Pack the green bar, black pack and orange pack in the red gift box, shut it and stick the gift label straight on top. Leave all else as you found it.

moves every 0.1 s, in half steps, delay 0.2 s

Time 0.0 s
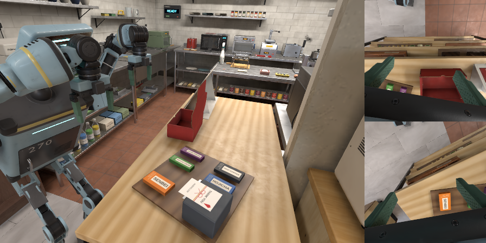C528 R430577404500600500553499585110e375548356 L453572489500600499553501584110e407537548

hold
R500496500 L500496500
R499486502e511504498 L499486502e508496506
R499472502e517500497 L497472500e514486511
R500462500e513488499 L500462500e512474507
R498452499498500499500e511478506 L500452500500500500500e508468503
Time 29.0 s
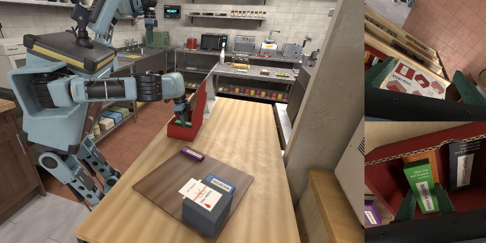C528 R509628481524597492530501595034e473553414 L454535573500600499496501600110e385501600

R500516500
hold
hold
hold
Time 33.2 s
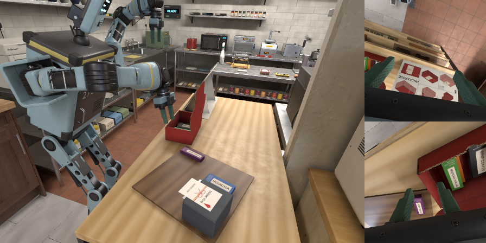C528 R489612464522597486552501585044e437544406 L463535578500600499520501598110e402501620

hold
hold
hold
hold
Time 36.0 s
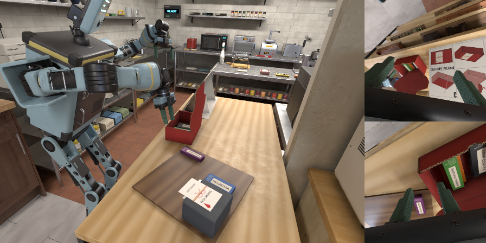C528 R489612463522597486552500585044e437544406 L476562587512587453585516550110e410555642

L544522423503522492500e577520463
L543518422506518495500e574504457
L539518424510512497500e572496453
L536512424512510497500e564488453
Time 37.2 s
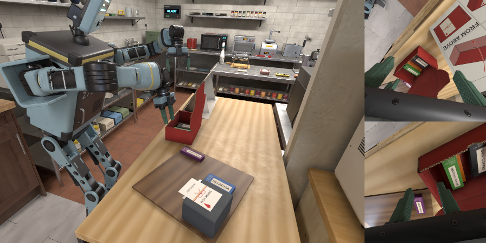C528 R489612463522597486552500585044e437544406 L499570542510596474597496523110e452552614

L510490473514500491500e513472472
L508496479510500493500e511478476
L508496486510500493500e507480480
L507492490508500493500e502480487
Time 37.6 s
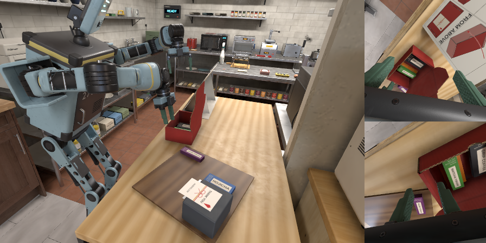C528 R489612463522597486552501585044e437544406 L502569535516598486597487521110e456545606

L503498492
L501500496501500498500
hold
hold
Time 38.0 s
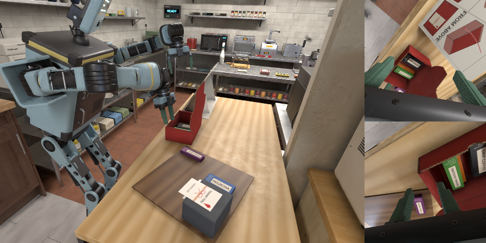C528 R489612463522597486552500585044e437544406 L503568533519598490596483520110e458541603

R504488478516516505496 L523520472505522506460
R508476456532530511500 L545540446509542514460
R513476445538534513500 L554550433511550518460
R514474448538536513500 L555548436511548516460
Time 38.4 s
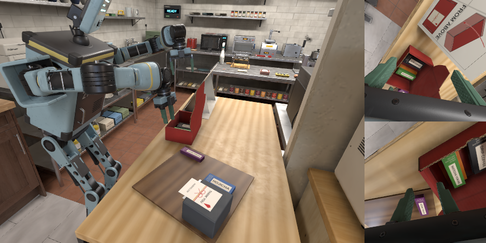C528 R489610461518598492559495580040e436545404 L506571530515598491599486509094e459541600

R512474454534534511500 L560544449509540512467
R510474460532532511500 L564536463506530509500
R511480468526526509500 L561526478504518505500
R511486478518520506500 L554516488
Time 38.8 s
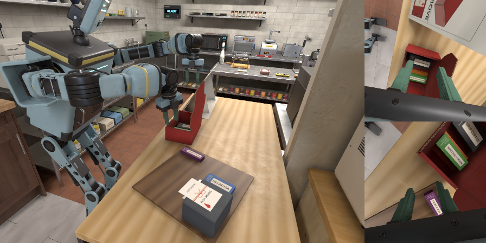C528 R493605449509598515579483559040e430548391 L519581517501600496597498476040e468545579

R508490486514516505500 L551512495500502500500
R507490488514514505500 L548510498
R509490484514514505500 L547510497
R516486482520522507500 L532506497
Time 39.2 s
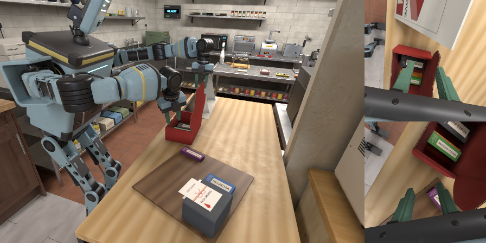C528 R495601445507596528588481544040e427550387 L531585515498600497595501470040e470546562

R523482479527534510500
R528480479529540511500 L503498502
R533478482531540513500
R533480485529540514500
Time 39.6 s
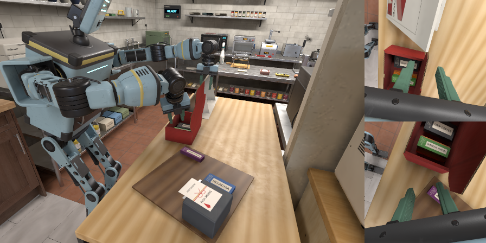C528 R499598441508590542596481521040e425553385 L536587515498600497595501470040e469545550

R535482486529542514500
R537482487528542513500
R538482486528540513500
R527484490521528508500 L500500500
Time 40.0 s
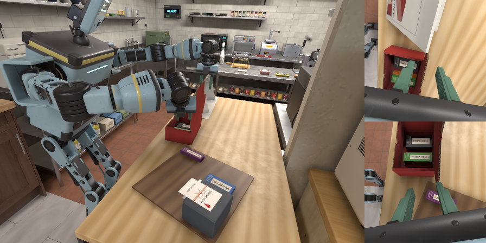C528 R507594437514580558599492487040e425556384 L536586515498600497595501470040e469545550

R510496497508512503500
hold
R500500500
hold
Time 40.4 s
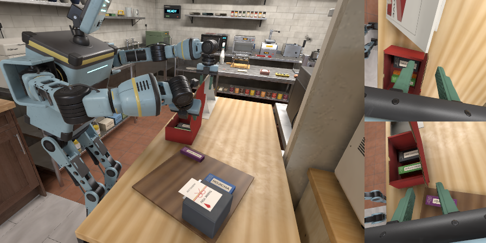C528 R511591436520574564595500470040e425557384 L536586515498600497595501470040e469545550

R503510510e503496502 L500510497
R509526522 L502524494
R511534528 L502534494
R511534528 L502534491
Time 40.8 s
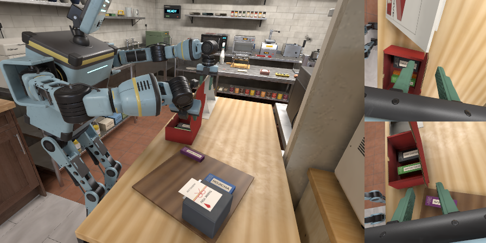C528 R512593437520574564595500470040e425557384 L536588515498600497595501470040e469546551

R510536530 L500534493501502498500
R510536527 L500532493e501510506
R509524519 L501522496
R504510508
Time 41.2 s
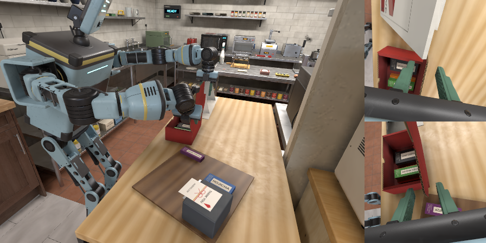C528 R514601444520574564595500470040e428560388 L537596513499600497595500469040e470550551

hold
R498500499500500500460 L500500500498500499460
hold
hold
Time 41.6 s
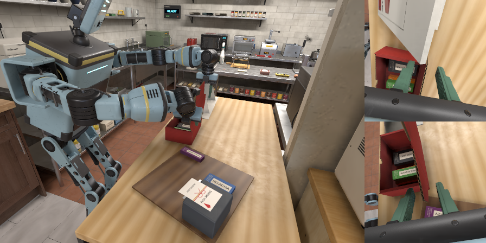C528 R515603445520574564595500470040e429562389 L537598512499600497595500469040e470551551

hold
hold
hold
hold
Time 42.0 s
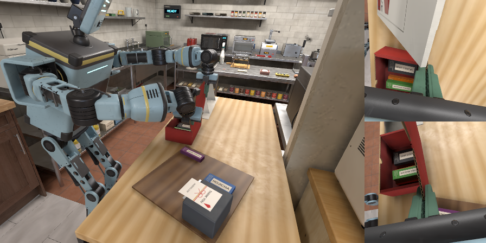C528 R515603445520574564595500470002e429562389 L537598513500600497595499469002e470551552

hold
R496500502500514500500 L494500501500486500500
R492500504500530500500 L488500503500472500500
R487500508500540500500 L482500501500462500500
R483500510500546500500 L479500502499454502500
R483502513499548502500 L478500499499450502500
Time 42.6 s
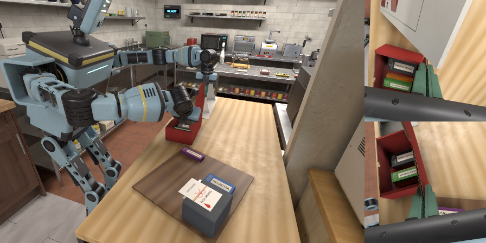C528 R514603446527574561591500459002e426561385 L536598513500600497598499479002e470551556

R486502512499548502500 L478500499500452500500
R488502513499546502500 L480500497500454500500
R489502514499544502500 L482500497500454503500e498494513
R491502516499544502500e507480510 L482500494500454503500
